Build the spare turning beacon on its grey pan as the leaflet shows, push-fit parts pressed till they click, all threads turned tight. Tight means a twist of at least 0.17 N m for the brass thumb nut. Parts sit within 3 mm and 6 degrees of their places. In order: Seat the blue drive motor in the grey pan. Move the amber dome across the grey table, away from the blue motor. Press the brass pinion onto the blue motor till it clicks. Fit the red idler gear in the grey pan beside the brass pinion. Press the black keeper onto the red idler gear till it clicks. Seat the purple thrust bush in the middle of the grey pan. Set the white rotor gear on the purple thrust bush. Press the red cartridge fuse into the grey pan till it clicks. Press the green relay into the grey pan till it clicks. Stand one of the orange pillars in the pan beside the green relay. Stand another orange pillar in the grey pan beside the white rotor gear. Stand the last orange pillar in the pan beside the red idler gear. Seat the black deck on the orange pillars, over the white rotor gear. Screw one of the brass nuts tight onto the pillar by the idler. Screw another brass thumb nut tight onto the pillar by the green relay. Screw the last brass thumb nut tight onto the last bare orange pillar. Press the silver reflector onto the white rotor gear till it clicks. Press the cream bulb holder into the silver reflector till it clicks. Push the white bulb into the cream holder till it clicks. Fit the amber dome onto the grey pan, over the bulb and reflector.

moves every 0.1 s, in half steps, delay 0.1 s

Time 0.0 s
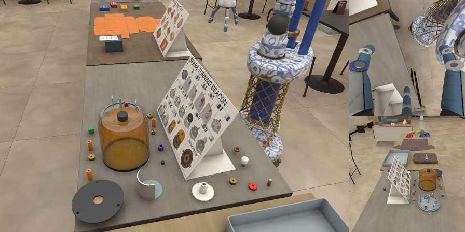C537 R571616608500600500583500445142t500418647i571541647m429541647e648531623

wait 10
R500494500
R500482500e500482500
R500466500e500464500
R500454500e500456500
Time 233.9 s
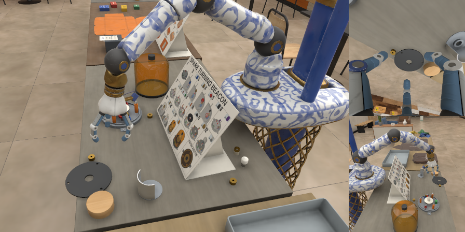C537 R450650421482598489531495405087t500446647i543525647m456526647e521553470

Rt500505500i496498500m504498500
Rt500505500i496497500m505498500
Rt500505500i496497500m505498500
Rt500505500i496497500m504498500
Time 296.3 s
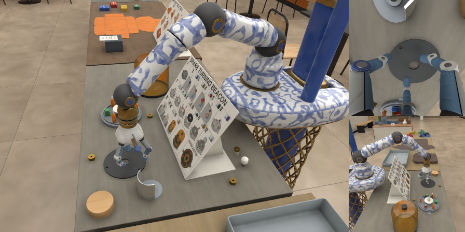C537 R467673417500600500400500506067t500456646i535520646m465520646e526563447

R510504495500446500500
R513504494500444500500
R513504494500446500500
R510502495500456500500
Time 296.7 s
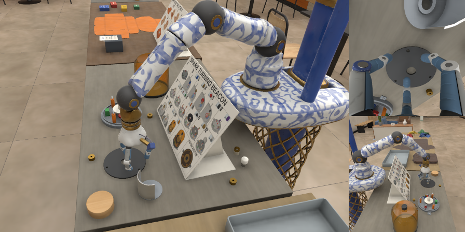C537 R469674416500600500406500465070t500456647i537521647m463521646e525562449

R506502496500466500500
R505500498500478500500
R503500499498488499500
hold
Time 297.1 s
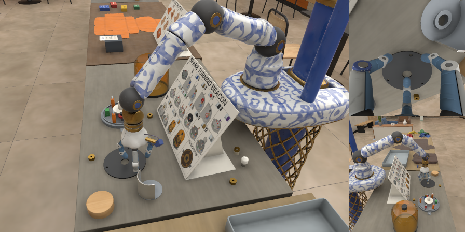C537 R471675415500600500420500441070t500456647i537521647m463521646e524562450

hold
hold
R502500501
hold
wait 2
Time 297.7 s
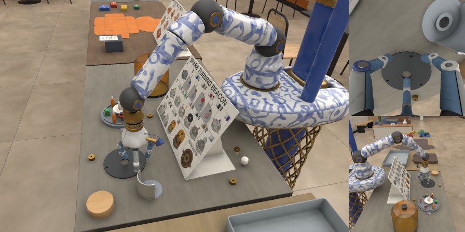C537 R471675415500600500420500440070t500456647i537521647m463521646e524562450

R500502500
R500504500
R502508501
R502510501502500501500
R502510501
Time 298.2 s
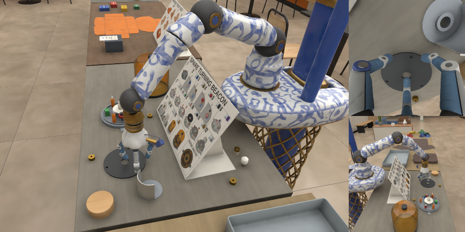C537 R471676415500600500420500440070t500456647i537521647m463521646e524563450

R502510501
R501510503
R502508501
R500508500
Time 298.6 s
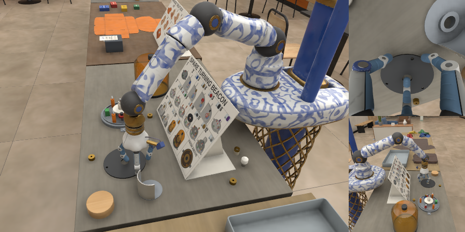C537 R472678415500600500420500440070t500456647i537521647m463521646e524564449

hold
R500502500
R500502500
hold
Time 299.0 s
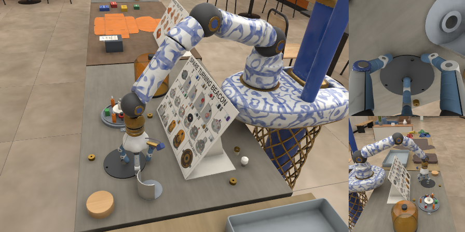C537 R472679415500600500420500440070t500456647i537521647m463521646e524564449

R500502500
R500502500
R500502500
R500502500
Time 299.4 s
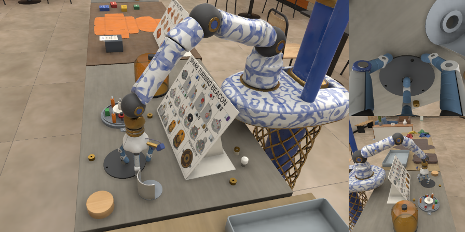C537 R472680415500600500420500440070t500456647i537521647m463521646e524565449

R500504500
hold
R501502503
R500500500
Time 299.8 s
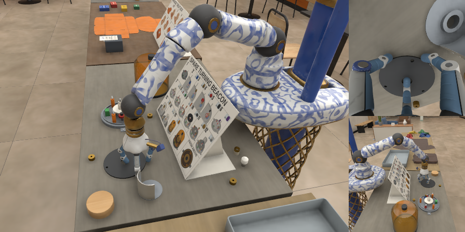C537 R472680415500600500420500440070t500456647i537521646m463521646e523565449

R500500500
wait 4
Rt500505500i495497500m504498500
Ri491495500
Rt500506500i496498500m500500501
Rt500502500i499500500m502498500
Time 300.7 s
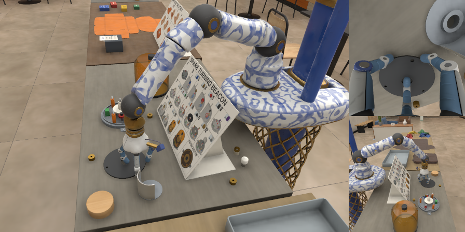C537 R472680415500600500420500440066t500459647i535520647m464521646e523565449

R499500502t500505499i495498499m508495499
Ri494497498m510494498
Rt500506498i492496498m510494498
Rt500507498i493496498
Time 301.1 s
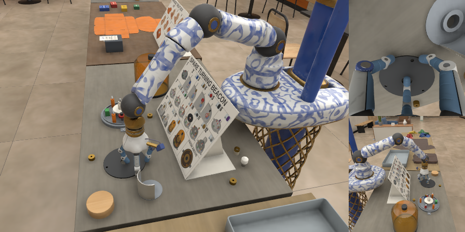C537 R472680415500600500420500440060t500463646i533518646m467520646e523565449

R502502501t500506499i491496498m508495498
hold
hold
R500502500
hold
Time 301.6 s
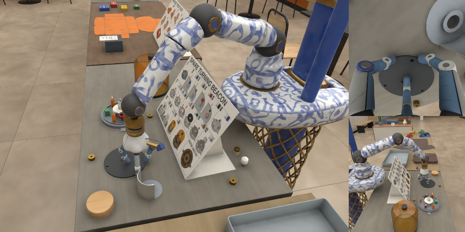C537 R472680415500600500420500440058t500464646i532517646m466519646e524565449

hold
R500502500500498500500
hold
hold
hold
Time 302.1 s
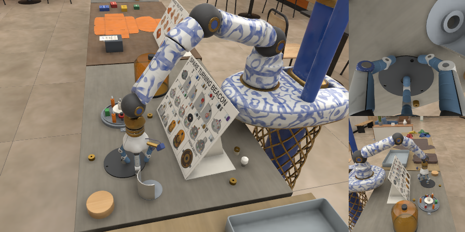C537 R472680415500600501421500439057t500464646i532517646m466519646e524565449

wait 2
R502500501501500503500
hold
R501500498501500503500
R501500498500500504500
R500500500502500505500
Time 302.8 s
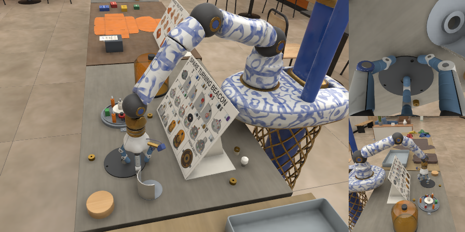C537 R472680415498600501421499439057t500465646i531517646m466520646e524564448

R500500500502500505500
hold
R502500501500500504500
R502500501502500505500
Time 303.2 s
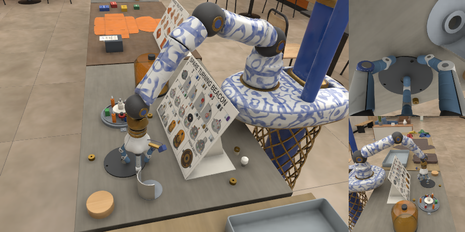C537 R472680415495600502421498439057t500465646i530517646m466520646e526563447

hold
R500500500501500503500
hold
R501498498t500505499i495497499m505497499
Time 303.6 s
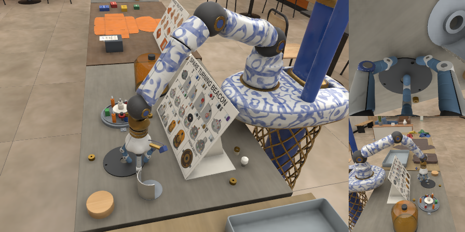C537 R472680415493600504421496439046t500469645i526515645m473516645e527562446

Rm505498500
Rt500496501i505503502m496503502
Rt500494502
hold
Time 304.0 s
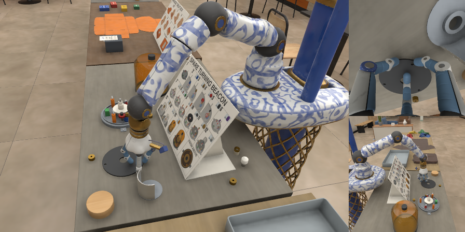C537 R472679415492600504421496439039t500471645i523513644m476514645e527562446

hold
hold
R500488500
R499478502500506500500
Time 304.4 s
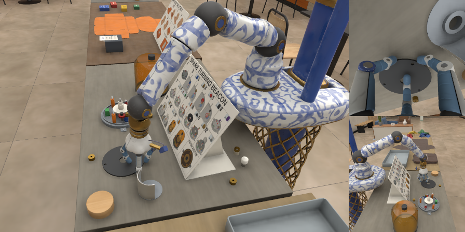C537 R472679415492600504421496439051t500466647i529517646m471517646e527562446

R497478503498522499500
R495486507496538499500
R492492510495552496500
R491494512493560495500
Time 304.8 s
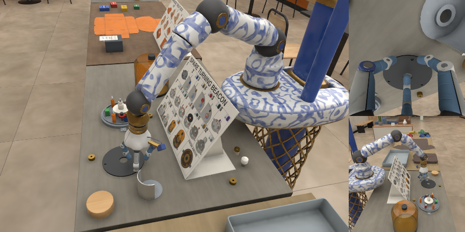C537 R471676416493600503412496452051t500466647i529517646m471517646e528560446

R489496511495562496500
R489498511495562496500
R492498510498556495500
R494498511497548497500
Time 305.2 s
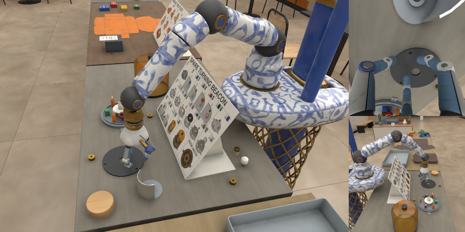C537 R470675418497600501400497496051t500466647i529517646m471517646e527561446

R495498507499534497500
R497498503499520497500
hold
R499500502500502500500
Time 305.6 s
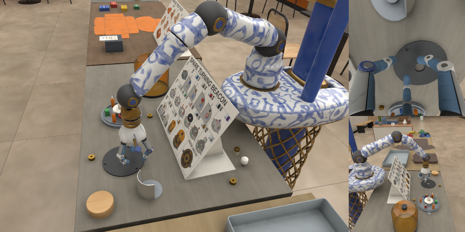C537 R469674419500600500403500523051t500466647i529517646m471517646e527562446

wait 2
Rm499500501
Rt500489503i510506503m490506503
Rt500467502i532519501m468518501
Rt500447494i552530491m448530491
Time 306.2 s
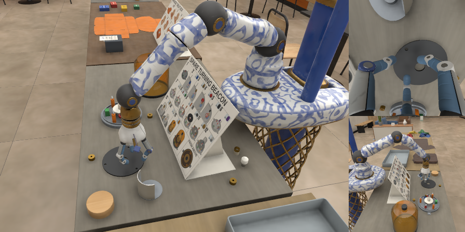C537 R469674419500600500403500524056t500464648i531518647m469518647e527562446

Rt500444483i549528485m451528485
Rt500460481i532518485m469518485
Rt500478485i519511487m481511486
Ri510506491
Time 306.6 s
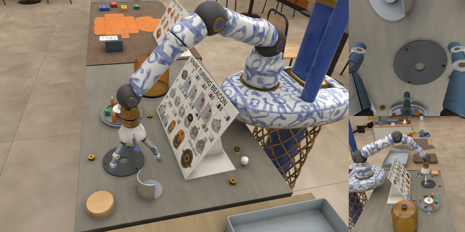C537 R469674419500600500403500524142t500400635i586549637m415549637e527562446

Ri505503495
Rt500499498i502501497
Rt500502501i499499500m502499501
Rt500508506i494497502m508495505
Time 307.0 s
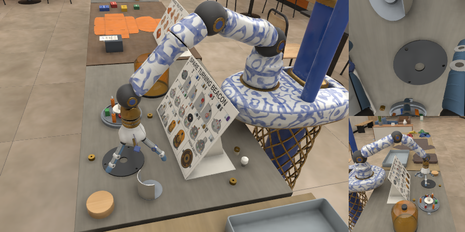C537 R469674419500600500403500524142t500391628i593554632m405555629e527562446

R500500500500502500500t500501500i501501497m501499500
Rt500503502i497499501m504498503
Rt500504504i502501498m503498502
R500506500t500504504i497498501m505497503
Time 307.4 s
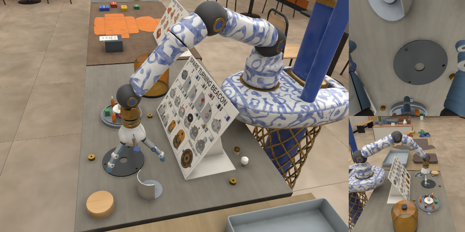C537 R469675419500600500403500525142t500395630i590552633m409552632e527562446

R500514500t500504504
R498518499t500503502i497498501m502499501
R498518499t500502501m502499502
Rt500505503i495497504m507496505
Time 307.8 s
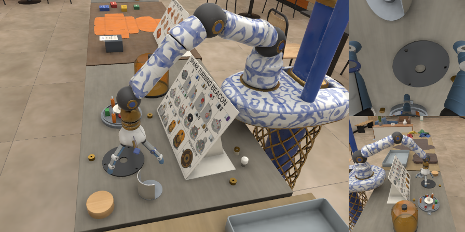C537 R468677419500600500403500525142t500401635i587550634m414549635e526564446

Rt500501500i499499501m501500500
Rt500503502i495497504m504498502
Rt500498499i501501500m497502498
hold
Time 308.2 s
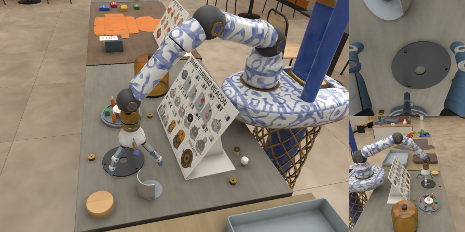C537 R468678419500600500403500525142t500404637i583548637m418547638e526565446

Rt500498499
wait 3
R500504500
R499508502
R499510502
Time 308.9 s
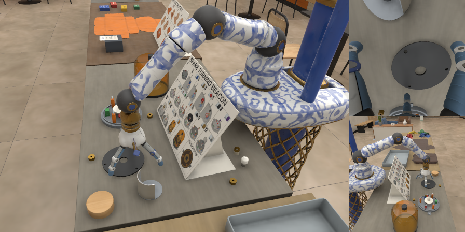C537 R468679419500600500403500525142t500402636i585549637m415549636e526565446

R498510499
R498510499
R497510501
R499510502
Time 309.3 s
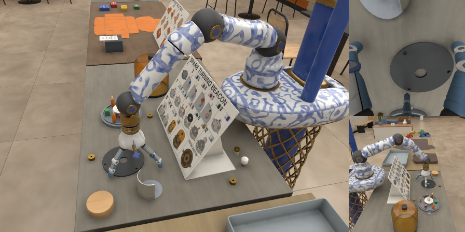C537 R468681419500600500403500525142t500402636i585549637m415549636e525567445

R500506500
R500504500
R500502500
R500502500
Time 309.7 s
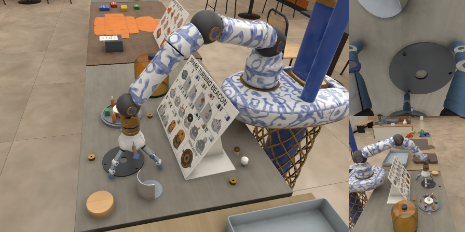C537 R468683419500600500403500525142t500402636i585549637m415549636e524568445

R500502500
R500502500
R500502500
R500502500
R500504500
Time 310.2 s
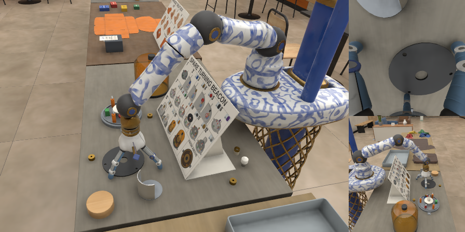C537 R468683419500600500403500525142t500402636i585549636m415549636e524569445

hold
R500500500
R500498500500500500500i499499499
hold
hold
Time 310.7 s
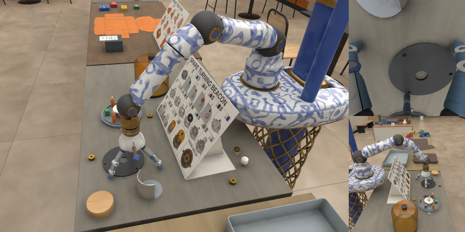C537 R468683419500600500403500525142t500402636i585549636m415549636e525568445

Ri501500500
hold
Rt500503502i500500501m502498502
Rt500505504i497499503m504497504
hold
Rt500505503i496498503m505497504
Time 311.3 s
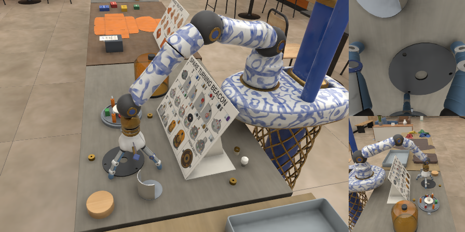C537 R468683419500600500403500525142t500404638i584549637m416548637e525568445

R500500500499500497500t500505503i495497504m505497504
Rt500505503i494496504m508496505
R500502500499500497500t500509504i488493506m514492507
R502502501t500513505i482490508m520489509
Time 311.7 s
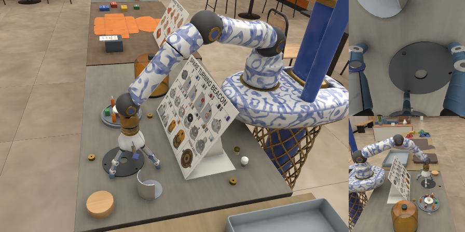C537 R468683419501600500403501525142t500409641i582547639m418547639e524569446

hold
Rt500507502i485494506m517492507
Rt500499500i492499504m510498504
Rt500497499i495501502m507500503
hold
